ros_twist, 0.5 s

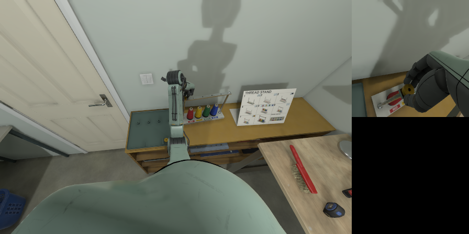R 671 220 283, 0 0 -100, 96 -29 0, 21, tips 13 34 148, 32 72 149, 9 76 150, -13 52 68. Base. Head 24 54. Camera 98 31 865, 54 24 -81, 41 -91 0

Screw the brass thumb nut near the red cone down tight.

twist: {linear: {x: 0.000, y: -0.001, z: -0.002}, angular: {x: 0.01, y: 0.00, z: 0.33}}
gripper: {position: 0.006}
thumb: {thumb_x: 0.003, thumb_y: 0.001, thumb_z: -0.001}
index: {index_x: 0.000, index_y: 0.000, index_z: 0.000}
middle: {middle_x: 0.000, middle_y: 0.000, middle_z: 0.000}
ring: {ring_x: 0.000, ring_y: 0.000, ring_z: 0.000}
cmd_vel: {linear: {x: 0.000, y: 0.000}, angular: {z: 0.000}}
head: {pan: 0.00, tilt: 0.00}
